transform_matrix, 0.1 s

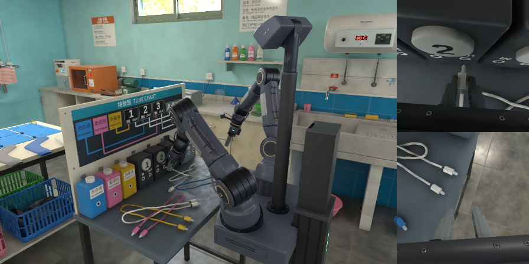R 419 -426 116, 32 14 -94, 39 -92 0, 30. L 569 -69 62, 46 0 -89, 0 -100 0, 17. Base. Camera -293 976 691, 52 -80 -31, -84 -54 -1
right matrix: 0.863 0.388 0.323 0.419 0.363 -0.922 0.136 -0.426 0.351 0.000 -0.936 0.116; gripper: 0.030
left matrix: 0.887 -0.001 0.462 0.569 0.001 -1.000 -0.004 -0.069 0.462 0.004 -0.887 0.062; gripper: 0.017
base: 0.000 0.000 0.000

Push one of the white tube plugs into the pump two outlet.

left matrix: 0.881 -0.001 0.472 0.585 0.000 -1.000 -0.001 -0.070 0.472 0.001 -0.881 0.061; gripper: 0.000
